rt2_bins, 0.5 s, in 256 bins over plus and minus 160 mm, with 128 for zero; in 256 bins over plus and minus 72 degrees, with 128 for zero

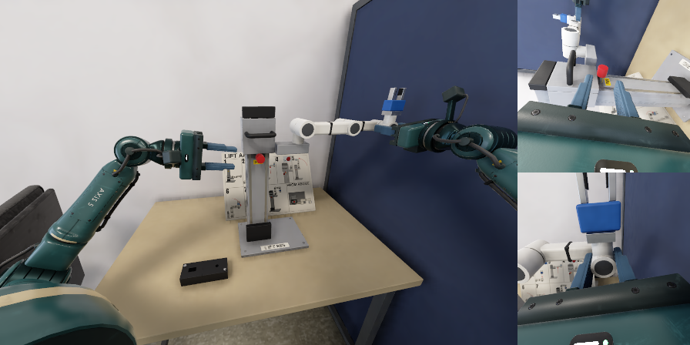R 743 -48 412, 79 61 0, 60 -78 15, 33. L 462 308 345, 73 -66 -18, -11 14 -98, 36. Base. Head 28 22. Camera 112 43 481, 82 43 -38, 46 -89 0

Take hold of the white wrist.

0 124 133 182 130 130 128 255 128 128 128 128 128 128 171 128 128 128 128 128
